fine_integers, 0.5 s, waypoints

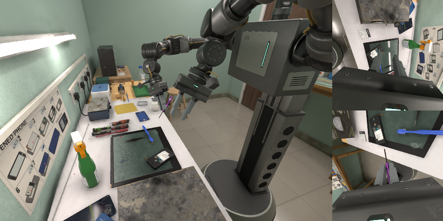R 544 -13 175, -20 47 -86, 44 -74 -50, 11. L 527 229 273, 47 14 -87, 88 -16 45, 30. Camera 636 651 521, -14 -87 -48, -99 16 0
54444,-1312,17458,-25231,-6743,1004,1096,52709,22863,27297,21312,18826,6826,3030

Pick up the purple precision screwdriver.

56753,1238,19761,-26489,635,3621,752,52067,10312,30434,14258,23009,4572,3030
